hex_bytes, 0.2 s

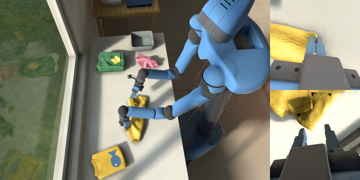R -87 1567 1022, -36 90 -24, -32 -36 -88, 45. L -142 1659 792, 3 100 -8, -55 8 83, 5. Base. Camera 1676, -4 83 56, 100 5 0

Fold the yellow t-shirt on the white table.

7FE8267A18168057FC8D97E07C57417C1884822EE5800800800
